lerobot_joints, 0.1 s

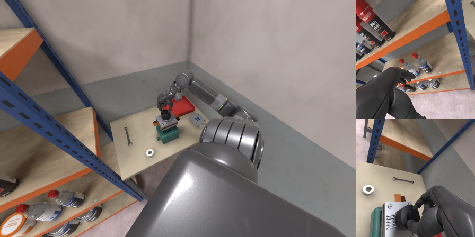R joints -14 57 31 112 76 -78 -21, 354 -449 244, 0 0 -100, 90 43 0, 11, tips 15 29 124, 16 65 125, 7 44 67, -10 40 60, -21 40 54. L joints -11 6 -3 136 5 -88 3, 329 198 143, 0 0 -100, -100 8 0, 96, tips 15 12 123, 21 -106 124, 4 -106 125, -13 -107 122, -28 -104 102. Torso joints 383. Base. Head -58 47. Camera 31 -69 714, 36 -57 -74, -85 -53 0
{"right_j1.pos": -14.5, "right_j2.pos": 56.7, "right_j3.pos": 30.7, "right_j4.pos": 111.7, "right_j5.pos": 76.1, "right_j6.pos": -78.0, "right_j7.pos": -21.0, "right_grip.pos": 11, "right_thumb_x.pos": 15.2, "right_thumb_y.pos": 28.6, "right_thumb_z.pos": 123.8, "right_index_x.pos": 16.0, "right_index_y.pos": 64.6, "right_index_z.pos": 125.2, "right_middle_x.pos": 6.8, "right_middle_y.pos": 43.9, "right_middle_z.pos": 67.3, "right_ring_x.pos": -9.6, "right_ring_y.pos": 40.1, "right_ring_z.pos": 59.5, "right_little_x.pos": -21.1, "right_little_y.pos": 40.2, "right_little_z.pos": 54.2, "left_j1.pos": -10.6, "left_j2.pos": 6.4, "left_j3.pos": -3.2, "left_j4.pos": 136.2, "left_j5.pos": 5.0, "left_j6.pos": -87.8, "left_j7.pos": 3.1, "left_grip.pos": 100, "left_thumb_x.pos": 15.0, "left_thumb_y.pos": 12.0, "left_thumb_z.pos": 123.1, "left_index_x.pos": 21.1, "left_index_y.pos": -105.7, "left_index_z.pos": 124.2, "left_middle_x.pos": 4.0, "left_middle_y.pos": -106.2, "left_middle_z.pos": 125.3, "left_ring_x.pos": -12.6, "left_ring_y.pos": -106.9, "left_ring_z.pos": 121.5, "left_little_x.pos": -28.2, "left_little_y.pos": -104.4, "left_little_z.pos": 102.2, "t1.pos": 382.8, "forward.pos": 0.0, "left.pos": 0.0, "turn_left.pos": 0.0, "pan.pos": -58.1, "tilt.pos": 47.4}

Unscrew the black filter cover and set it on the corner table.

{"right_j1.pos": -5.5, "right_j2.pos": 62.8, "right_j3.pos": 20.7, "right_j4.pos": 99.4, "right_j5.pos": 93.7, "right_j6.pos": -84.4, "right_j7.pos": -51.6, "right_grip.pos": 0, "right_thumb_x.pos": 16.9, "right_thumb_y.pos": 49.9, "right_thumb_z.pos": 116.6, "right_index_x.pos": 19.1, "right_index_y.pos": 43.1, "right_index_z.pos": 117.9, "right_middle_x.pos": 6.8, "right_middle_y.pos": 43.9, "right_middle_z.pos": 64.3, "right_ring_x.pos": -9.6, "right_ring_y.pos": 41.1, "right_ring_z.pos": 57.5, "right_little_x.pos": -21.1, "right_little_y.pos": 41.2, "right_little_z.pos": 52.2, "left_j1.pos": -10.6, "left_j2.pos": 6.5, "left_j3.pos": -3.2, "left_j4.pos": 136.1, "left_j5.pos": 4.9, "left_j6.pos": -87.8, "left_j7.pos": 3.1, "left_grip.pos": 100, "left_thumb_x.pos": 15.0, "left_thumb_y.pos": 12.0, "left_thumb_z.pos": 123.1, "left_index_x.pos": 21.1, "left_index_y.pos": -105.6, "left_index_z.pos": 124.2, "left_middle_x.pos": 4.0, "left_middle_y.pos": -106.2, "left_middle_z.pos": 125.3, "left_ring_x.pos": -12.6, "left_ring_y.pos": -106.9, "left_ring_z.pos": 121.5, "left_little_x.pos": -28.2, "left_little_y.pos": -104.3, "left_little_z.pos": 102.2, "t1.pos": 383.0, "forward.pos": -0.1, "left.pos": 0.0, "turn_left.pos": 0.0, "pan.pos": -58.0, "tilt.pos": 47.4}
